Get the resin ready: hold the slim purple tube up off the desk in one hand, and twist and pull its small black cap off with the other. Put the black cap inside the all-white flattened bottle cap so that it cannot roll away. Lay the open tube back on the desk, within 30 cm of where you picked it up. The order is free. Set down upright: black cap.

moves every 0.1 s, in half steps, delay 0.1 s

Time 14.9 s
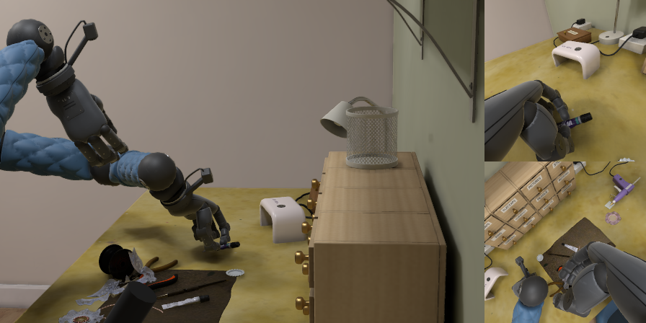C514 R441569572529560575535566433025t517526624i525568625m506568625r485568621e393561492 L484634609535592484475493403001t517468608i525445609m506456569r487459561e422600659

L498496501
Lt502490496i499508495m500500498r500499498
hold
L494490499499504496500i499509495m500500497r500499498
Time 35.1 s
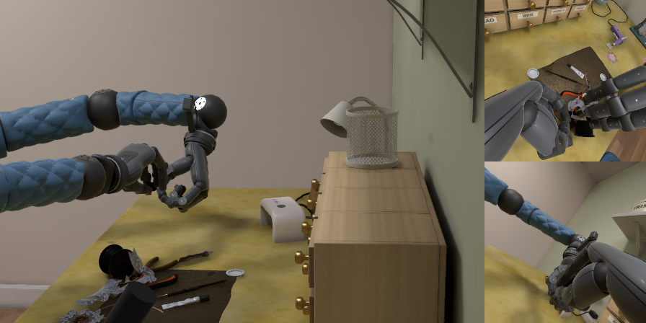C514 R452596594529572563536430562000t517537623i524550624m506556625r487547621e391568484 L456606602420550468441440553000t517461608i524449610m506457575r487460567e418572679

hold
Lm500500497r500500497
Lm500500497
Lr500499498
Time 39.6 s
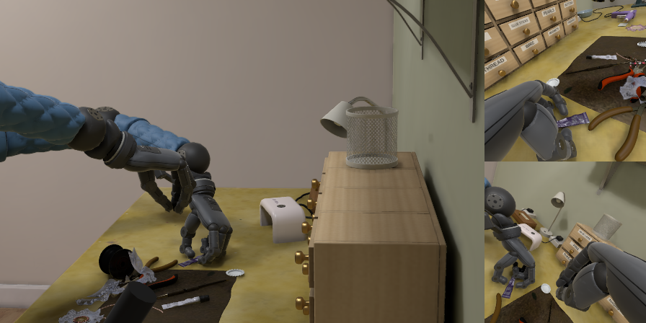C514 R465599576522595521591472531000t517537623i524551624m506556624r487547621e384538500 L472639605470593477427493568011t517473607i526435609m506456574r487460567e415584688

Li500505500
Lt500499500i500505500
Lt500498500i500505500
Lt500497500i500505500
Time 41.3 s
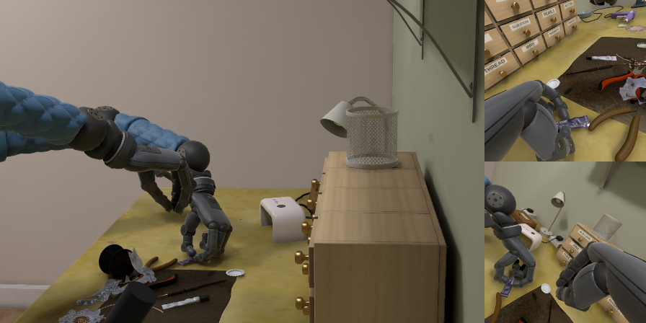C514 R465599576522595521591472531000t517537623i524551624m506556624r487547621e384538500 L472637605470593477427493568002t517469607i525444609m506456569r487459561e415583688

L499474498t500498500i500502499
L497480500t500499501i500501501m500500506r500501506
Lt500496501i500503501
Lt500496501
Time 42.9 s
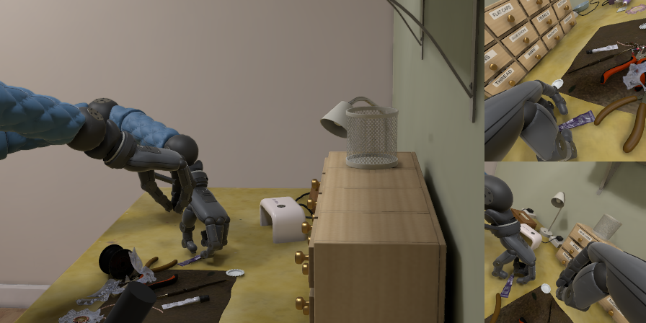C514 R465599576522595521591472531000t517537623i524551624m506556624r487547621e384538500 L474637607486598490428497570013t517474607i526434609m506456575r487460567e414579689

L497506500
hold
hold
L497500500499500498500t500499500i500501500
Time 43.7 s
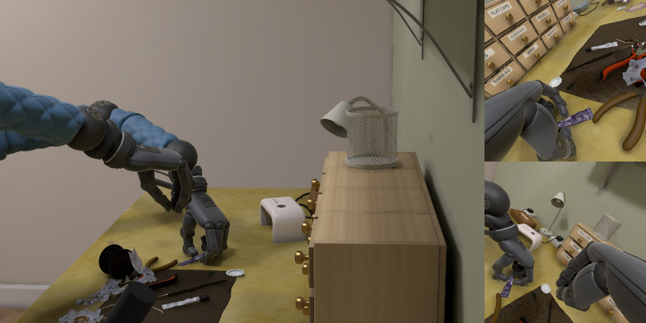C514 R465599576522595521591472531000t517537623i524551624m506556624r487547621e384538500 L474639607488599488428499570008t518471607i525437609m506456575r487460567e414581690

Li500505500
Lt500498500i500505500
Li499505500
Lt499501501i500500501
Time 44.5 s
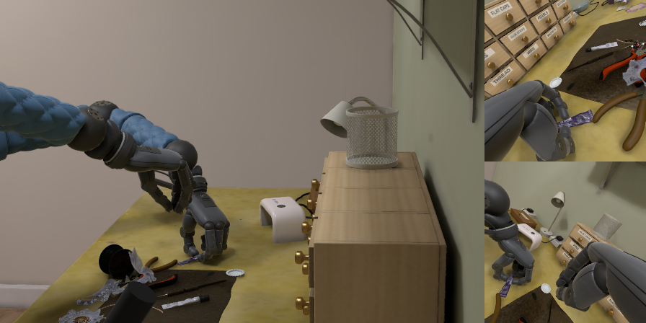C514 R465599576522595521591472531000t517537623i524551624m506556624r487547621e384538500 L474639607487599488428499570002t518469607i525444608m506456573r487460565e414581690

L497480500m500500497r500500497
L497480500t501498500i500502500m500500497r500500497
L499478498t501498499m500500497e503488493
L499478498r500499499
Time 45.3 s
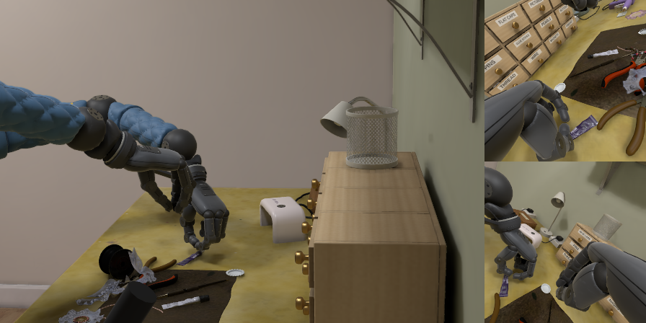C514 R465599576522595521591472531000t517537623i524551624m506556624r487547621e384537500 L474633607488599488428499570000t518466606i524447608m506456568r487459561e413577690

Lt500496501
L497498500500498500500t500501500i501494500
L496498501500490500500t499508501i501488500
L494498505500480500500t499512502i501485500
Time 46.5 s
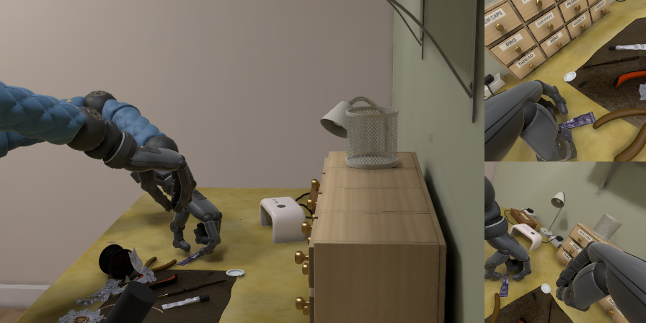C514 R465599576522595521591472531000t517537623i524551624m506556624r487547621e384537500 L471636610491598485410498544013t517474608i526433609m506456575r487460567e411575693

L499508498
L497504500
hold
hold
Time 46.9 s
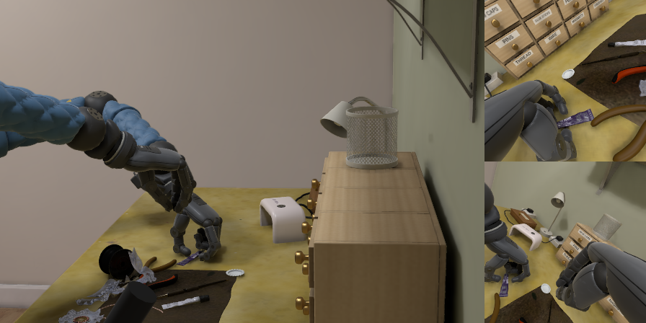C514 R465599576522595521591472531000t517537623i524551624m506556624r487547621e384537500 L471639610491598485410498544013t517474607i526433609m506456575r487460567e412575693

Lt501497500i500503500
Lt500495500i499505500
hold
Li500505500
Li500505500
Li500505500
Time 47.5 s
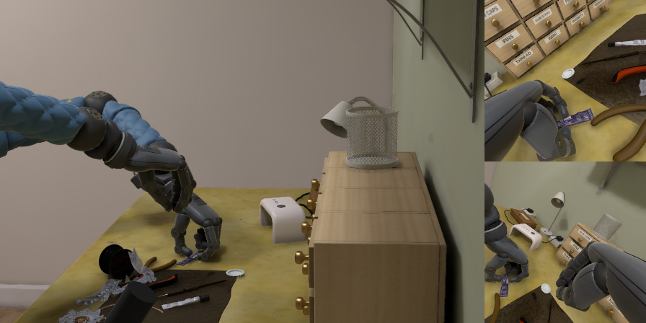C514 R465599576522595521591472531000t517537623i524551624m506556624r487547621e384538500 L471639610491598485410498544006t517470607i525438609m506456575r487460567e412575693

Lt500498500i500505500
Lt500497500i500505500
Lt500501500i500501500
Lt500499499i500502498m500500499r500500499
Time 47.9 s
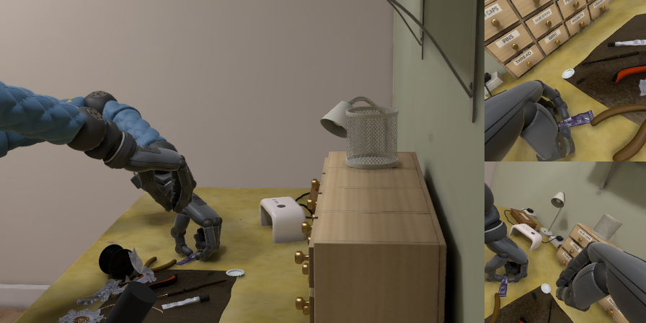C514 R465599576522595521591472531000t517537623i524551624m506556624r487547621e384538500 L471639610491598485410498544002t517468607i525443609m506456575r487460567e412575693

Lt501497499i500503498m500500497r500500497
hold
Lt501496499i500504499m500500497r500500497
Lm500500497r500500497
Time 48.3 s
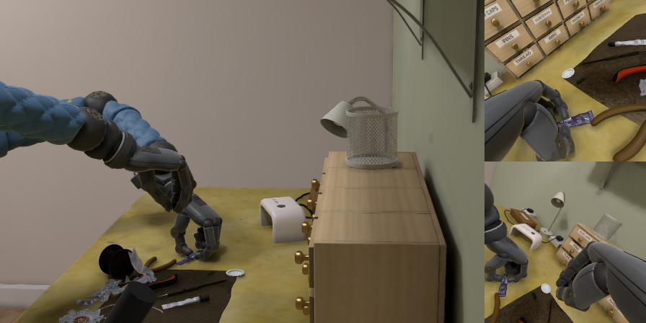C514 R465599576522595521591472531000t517537623i524551624m506556624r487547621e384538500 L471639610491598485410498544002t517468607i525444609m506456573r487460564e412575693

Lt500496499m500500497r500500497
Lm500500497
R504502502498504501500 L500496500m500500497r500499498
R512506506498506504500 L502496503
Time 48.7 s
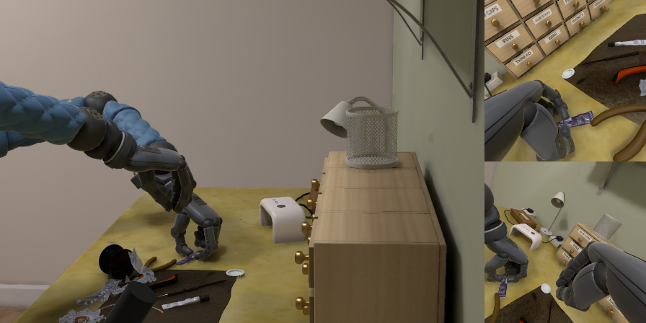C514 R465599576522595521591472531000t517537623i524551624m506556624r487547621e384537500 L471639610491598485410498544001t517468607i525445609m506456570r487460561e412575693

R517510510496508505500 L505496506
R521510509495510506500e523518528 L507494507
R525514511496512508500e533534528 L507494507
R528518512496514508500e537542530 L507492507
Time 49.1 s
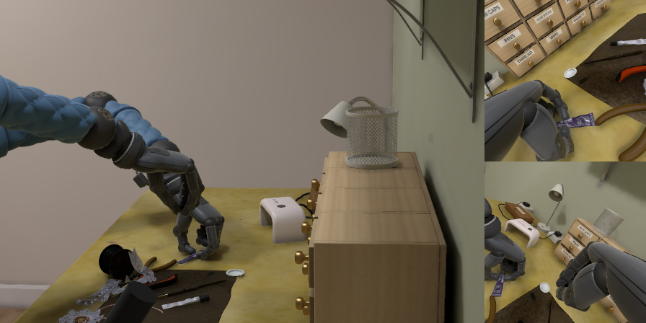C514 R468601577520596518593476527000t517537623i524551624m506556624r487547621e388539505 L472639611491598485410498544001t517468607i525445609m506456567r487459560e411575693

R532520514494516509500e539548536 L507488510
R535522514493516510500 L505484511
R535524514493516510500 L505482514
R535526514493518510500 L504480516
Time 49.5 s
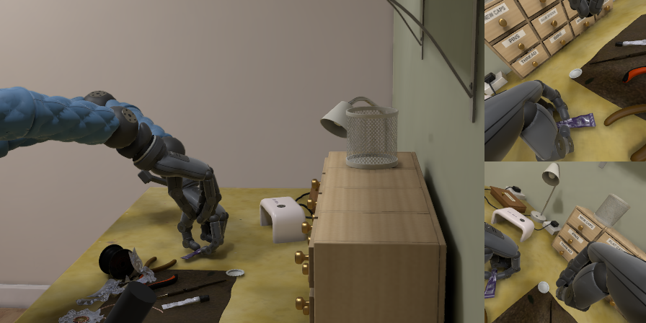C514 R475606580514598512597484518000t517537623i524551624m506556624r487547621e395547513 L474637613491598485410498544001t516468607i525445609m506456567r487459560e411575694

R533526515493516507500 L502480523
R532526514493516507500 L500480527
R530524511493514507500e523562555 L499482530
R525524511496512508500e520568552 L498486531
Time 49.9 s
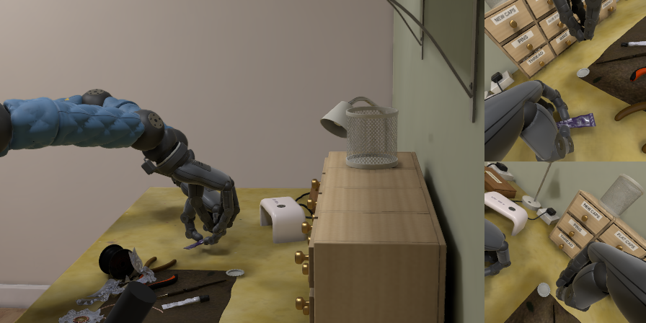C514 R484613584507600505600493504000t517537623i524551624m506556624r487547621e399555526 L476633618491598485410498544001t516468607i525445609m506456567r487459560e409574697

R520522508496512505500e513560549 L495492531
R517516507495510504500e506552553 L493494527
R514512505497508502500e503546549 L492498523
R510512503500506503500 L493502515
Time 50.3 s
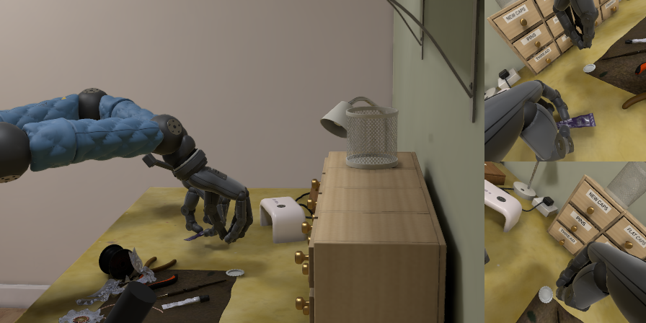C514 R489618586502600501600498497000t517537623i524551624m506556624r487547621e402566536 L476632624491598485410498544001t516468607i525445609m506456567r487459560e405574701

L495500506501500502500
R496500498500500500500
hold
hold
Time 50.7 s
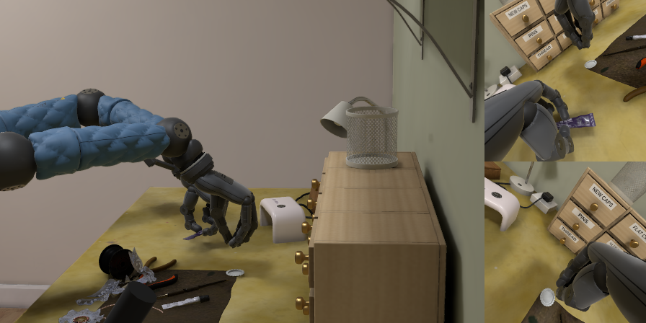C514 R491620587500600500600500493000t517537623i524551624m506556624r487547621e402570541 L475633627490598485410498544001t516468607i525445609m506456567r487459560e404575703

hold
R496496498
Rt499508498m500493497 Lt502496499i500504498m500500499r500499499
L498496497
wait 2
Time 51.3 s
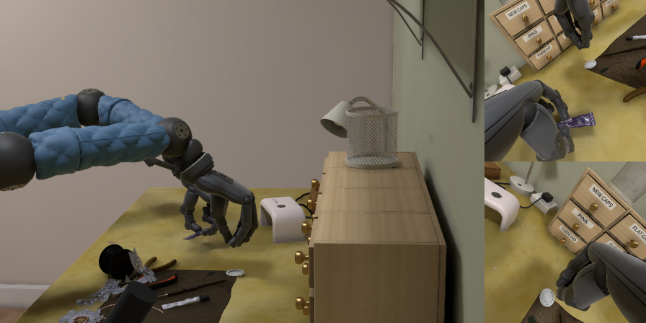C514 R491620587500600500600500493000t516537623i524550624m506556625r487547621e402570541 L475632627490598485410498544001t517468608i525445609m506456566r487458559e405575702

hold
R496510498 L497504500
R496522498e504530505 L497512500500500497500
R496530498e507540503 L497516500
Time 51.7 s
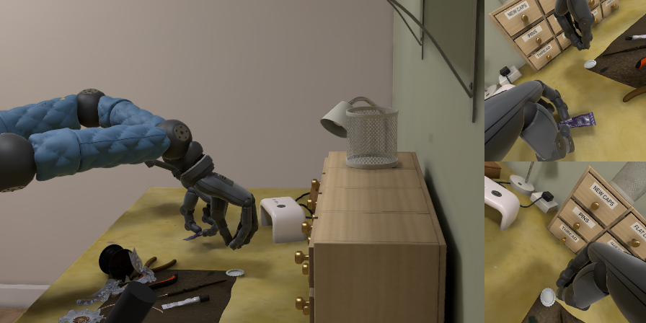C514 R492621587500600500600500493000t516537623i524551624m506556625r487547621e402571541 L475633627490598485410498544001t517468608i525445609m506456566r487458559e405575702

R495534496e507536503 L497514500
R496532498e502536506 L497512500
R494526499e502534506 L497508500
R493522497e502528506 L498508497
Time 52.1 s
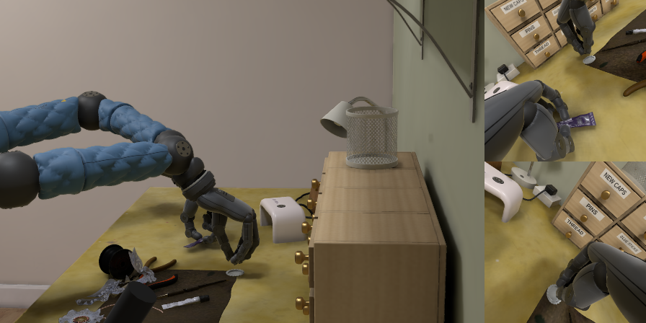C514 R492628587500600500600500493000t516537623i524550624m506556625r487547621e403577540 L475637628491599485410498544001t517468608i525445609m506456566r487458559e405576703

R495518496e502524506 L498506497
R496512498e500520510 L499504498
R494506499e500516510
R494500499e500510510 L497498500
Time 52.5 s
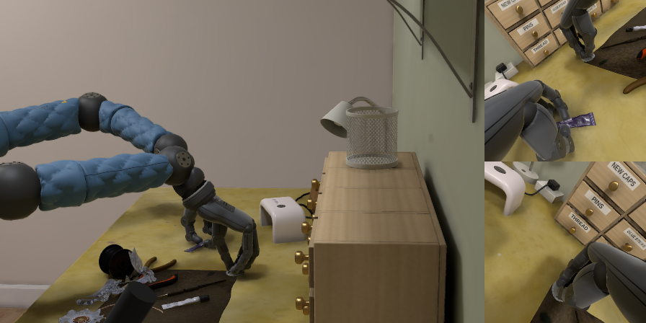C514 R492633587500600500600500493000t516537623i524550624m506556625r487547621e404582540 L475639627491599485410499544001t517468608i525445609m506456566r487458559e405577702

R496500498
Lt501495498m500500499
hold
hold
hold
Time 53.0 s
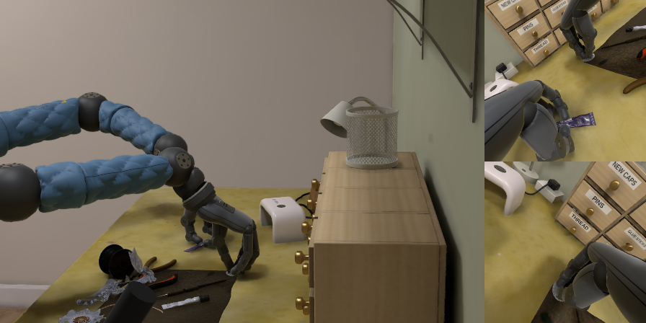C514 R492634587500600500600500493000t516537623i524550624m506556625r487547621e404582540 L475639627491599485410499544000t517467607i525445609m506456565r487458559e405577702

R493496497 Li500504498m500499499r500500499
hold
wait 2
R496498498t501508497 Lt501497499i500502499
R496500498 Lt499500500i500501500
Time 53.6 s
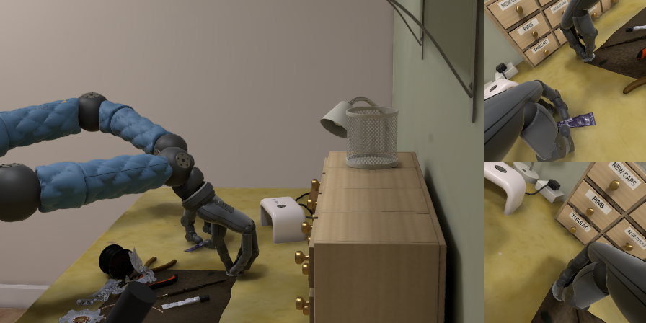C514 R491634587500600500600500493000t516537623i524550624m506556625r487547621e404582539 L475639627491599485410499544001t517467607i525445609m506455565r487458558e405577702

Lt500501500i500499500
Lt500502500i500498500
Lt500503500i500497500
Lt500503500i500497500
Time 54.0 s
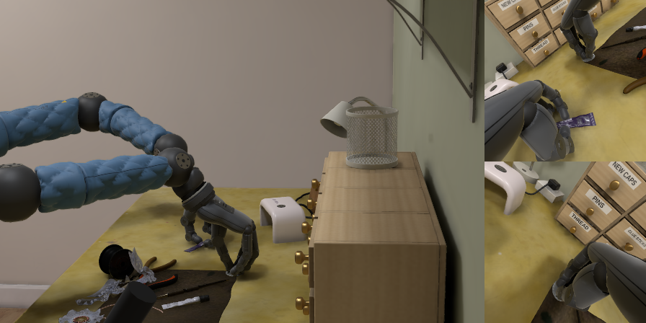C514 R491634587500600500600500493000t517537623i524551624m506556625r487547621e404583539 L475639627491599485410498544003t517468607i525444609m506455565r487458558e405577702

Lt500508501i501489500m500501504r500501503
Lt501509502i501491500m500501507r500501505
Lt501509502m500501507r500501505
Rt499496500i500502501m500499500 Lt500506500m500500506r500501505
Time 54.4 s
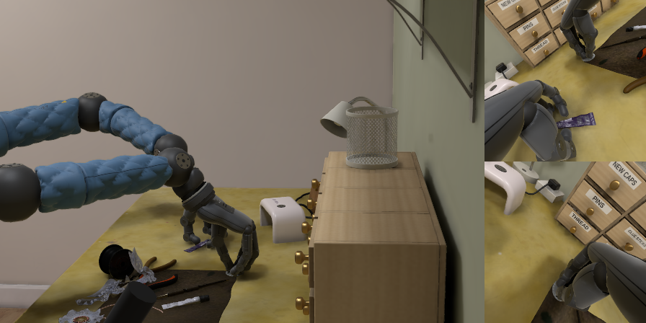C514 R491634587500600500600500493000t517537623i524551624m506556625r487547621e404583539 L475639627491599485410498544013t517475608i526435609m506456568r487459560e405577702

Rt500497499m500499500 Lt500504499m500500504r500501504
Rm500499500 Lt500502499
Rt500498499m500499500 Lt500500499
Rt499495500m500500499 Lt500496500r500500501
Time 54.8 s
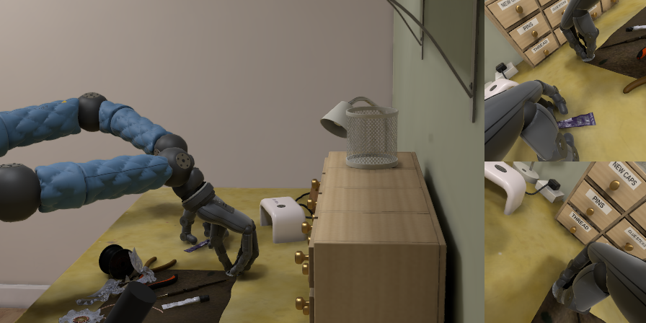C514 R491634587500600500600500493003t517534622i524551625m506556625r487547621e404582539 L475639627491599485410498544019t517481607i526433609m506456574r487460566e405577702

Rt498493501m500500499
Ri500502501m500499500 Lt500496500
Rm500499500 Lt500499500i500501500
Rt500499500 Lt500498499i500504498m500500498r500500498
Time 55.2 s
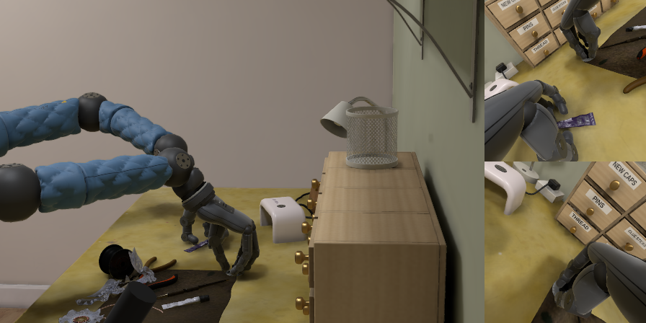C514 R491634587500600500600500493008t516529622i524551625m506556624r487547621e404583539 L475639627491599485410499544016t517477607i526433609m506456574r487460567e405577702

Lt500497499i500505498m500500497r500500497
Lt500498500i500499500m500500501r500500501
Lr500500502
hold
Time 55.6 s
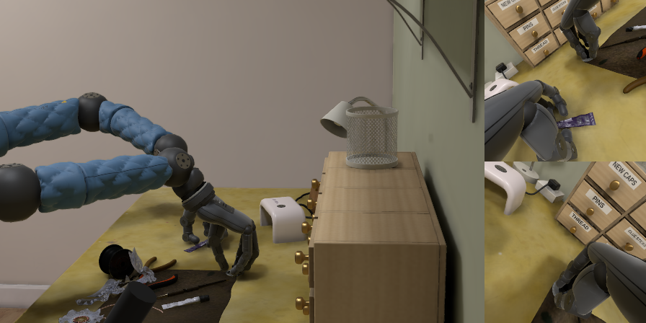C514 R491634587500600500600500493010t515527623i524551625m506556625r487547621e404582539 L475639627491599485410498544011t518474607i525437608m506456573r487460565e405577702

Rt500499501
hold
hold
Rt500499500
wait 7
R496496498
hold
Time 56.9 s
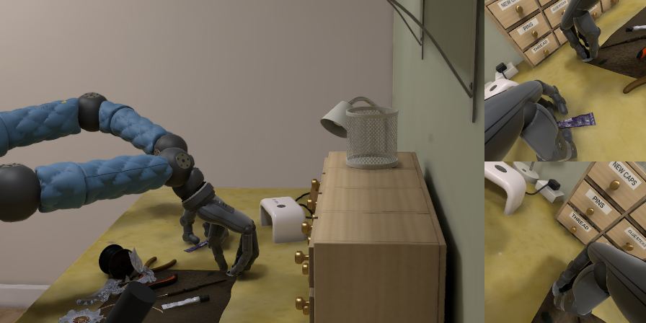C514 R491634587500600500600500493011t515525623i524551625m506556625r487547621e404582539 L475639627491599485410499544013t518474607i526433609m506456575r487460567e405577702

hold
hold
hold
Ri500502501
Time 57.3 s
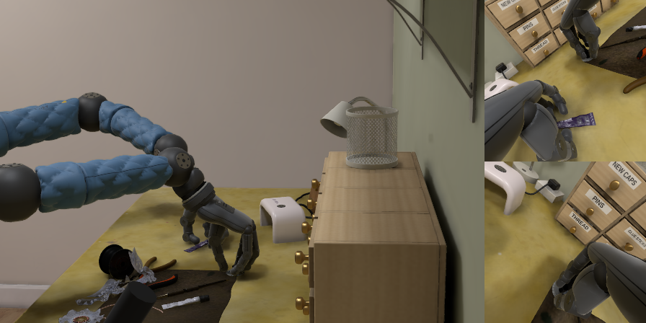C514 R492634587500600500600500493012t515525623i524551625m506556625r487547621e404582540 L475639627491599485410498544013t518474607i526433609m506456575r487460567e405577702

hold
Ri500502501
hold
hold
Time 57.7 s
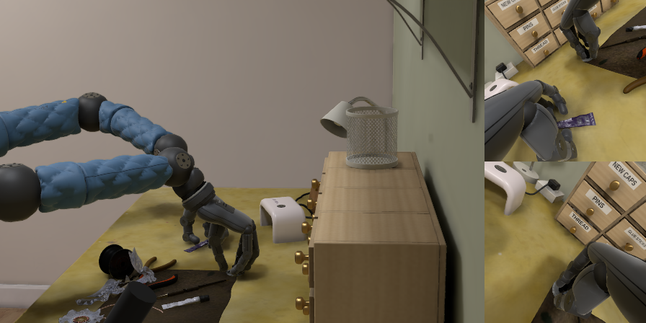C514 R492634587500600500600500493012t515525623i524552625m506556625r487547621e404582540 L475639627491599485410499544013t518474607i526433609m506456575r487460567e405577702

hold
Ri500502500
hold
Ri500502500
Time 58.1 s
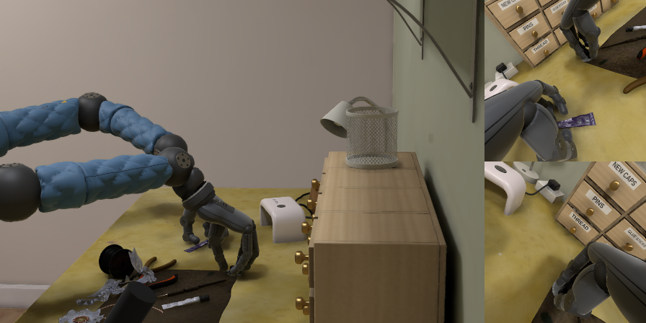C514 R492634587500600500600500493012t515525623i524554626m506556624r487547621e404582540 L475639627491599485410499544013t518474607i526433609m506456575r487460567e405577702

Ri500502500
Ri500502500
Ri500502500
Ri500502500
Ri500502500
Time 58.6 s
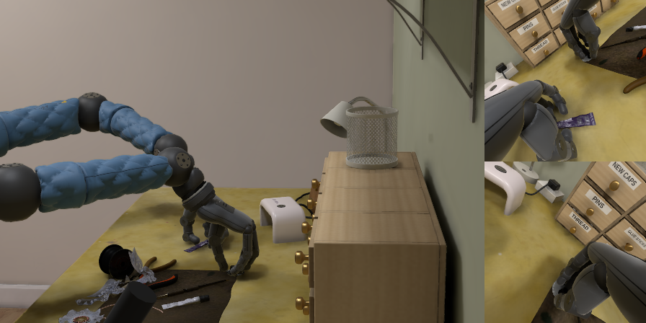C514 R492634587500600500600500493013t515526623i524556625m506556624r487547621e404582540 L475639627491599485410499544013t518474607i526433609m506456575r487460567e405577702

Ri500502500
Ri500502500
Ri500502500
Ri500503500
Ri500504501
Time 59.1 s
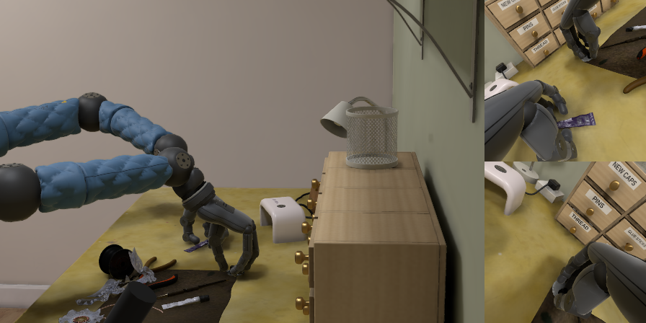C514 R492634587500600500600500493015t515526623i524558625m506556624r487547621e404582540 L475639627491599485410499544013t518474607i526433609m506456575r487460567e405577702

Ri500505501
Ri500505501
Ri500505501
Ri500502500
